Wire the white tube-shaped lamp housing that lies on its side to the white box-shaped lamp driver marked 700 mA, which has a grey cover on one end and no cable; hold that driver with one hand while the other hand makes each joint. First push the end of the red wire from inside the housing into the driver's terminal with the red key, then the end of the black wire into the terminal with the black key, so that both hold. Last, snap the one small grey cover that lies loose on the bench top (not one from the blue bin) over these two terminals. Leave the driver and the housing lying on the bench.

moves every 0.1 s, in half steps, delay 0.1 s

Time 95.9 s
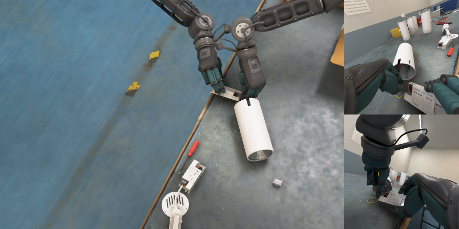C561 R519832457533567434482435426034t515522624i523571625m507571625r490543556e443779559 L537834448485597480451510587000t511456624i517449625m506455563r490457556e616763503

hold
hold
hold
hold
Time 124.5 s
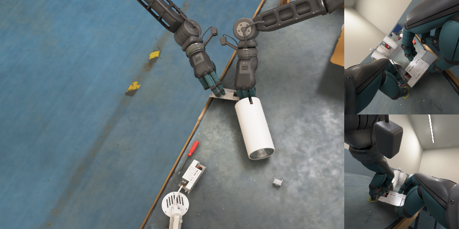C561 R517832454545568442498436424034t516522624i524571625m507571625r490543556e437774555 L539837448521594472526522594004t514467624i515439626m506456574r490460566e617755495

Lt501500501
hold
L502504499
hold
Lt501495500i500505500
hold
Lt501495500i501505500
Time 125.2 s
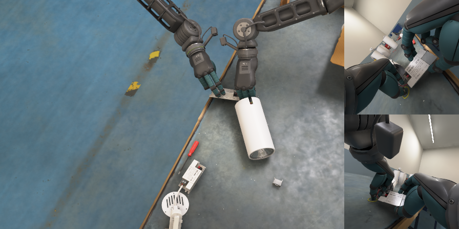C561 R517832454545568442498436424034t516522624i524571625m507571625r490543556e437774555 L539837448521594473526522594001t514465625i516441626m506456574r490460566e617755495

Lt501495500i501505500
Lt501496500i501505500
Lt501495500i501506499
Lt501494500i501507498
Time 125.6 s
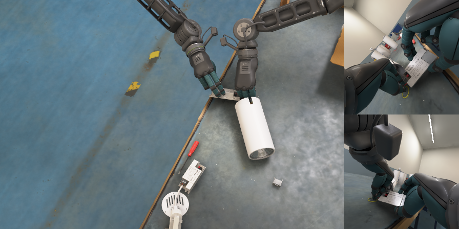C561 R517832454545568442498436424034t516522624i524571625m507571625r490543556e437774555 L539837448522594473526522594000t514459625i517446626m506456574r490460566e616755495

Li501507498
Lt501494499
Lt502495498
Lt502490496i502510496m500500497r500500497
